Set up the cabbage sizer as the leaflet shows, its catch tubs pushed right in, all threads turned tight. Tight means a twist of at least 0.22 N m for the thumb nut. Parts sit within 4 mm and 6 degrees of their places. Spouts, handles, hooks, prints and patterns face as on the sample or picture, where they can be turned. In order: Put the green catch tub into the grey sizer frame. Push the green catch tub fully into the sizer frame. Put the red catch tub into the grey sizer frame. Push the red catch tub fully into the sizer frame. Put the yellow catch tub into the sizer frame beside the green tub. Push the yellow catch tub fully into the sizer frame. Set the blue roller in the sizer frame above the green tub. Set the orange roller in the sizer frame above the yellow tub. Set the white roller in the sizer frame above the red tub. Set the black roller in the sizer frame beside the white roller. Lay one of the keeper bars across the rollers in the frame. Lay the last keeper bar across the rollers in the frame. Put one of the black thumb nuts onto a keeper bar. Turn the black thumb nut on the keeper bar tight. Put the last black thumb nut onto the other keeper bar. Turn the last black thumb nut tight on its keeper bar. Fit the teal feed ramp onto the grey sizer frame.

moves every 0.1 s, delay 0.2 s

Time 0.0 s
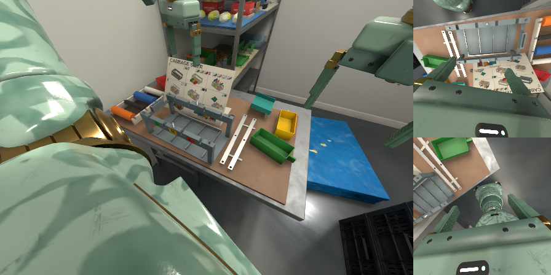C549 R559542294501600499566499425110e589495229 L483541366500600500434500575110e425486323 E549549

hold
L500500499
L499502499500499500500
L498506499499498499500
L496510499499497499500
R499499499 L494515499499496499500e494505500
L494520497498495498500e492506500
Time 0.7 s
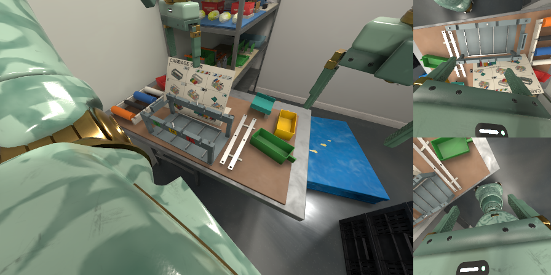C549 R559542294501600499566499425110e589496229 L483542366501600499433501574110e423487324 E549549

L494524495497494498500e490509501
L493529493497493497500e489511502
L494533491497493497500e487513502
L495537488496492496500e487515502
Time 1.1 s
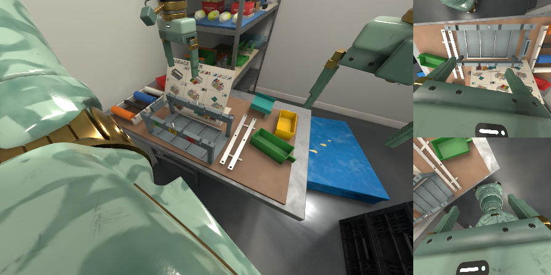C549 R559541294501600499566499425110e589495229 L480552365504600496427505568110e419491324 E549549

L497540484495492495500e487517503
L501538487497493494500
L508528505505496491500
L515518523512498487500
